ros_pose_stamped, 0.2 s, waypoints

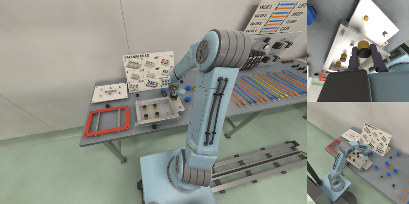R 493 -70 98, 0 0 -100, -69 -72 0, 27. Base. Camera 16 168 624, 65 -14 -75, -21 -98 0
pose: {position: {x: 0.4932, y: -0.0700, z: 0.0978}, orientation: {x: 0.928, y: -0.374, z: 0.003, w: 0.001}}
gripper: {position: 0.0266}
base: {forward: 0.0000, left: 0.0000, turn_left: 0.000}

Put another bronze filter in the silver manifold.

pose: {position: {x: 0.4969, y: -0.0265, z: 0.0886}, orientation: {x: 0.928, y: -0.371, z: 0.002, w: -0.002}}
gripper: {position: 0.0170}
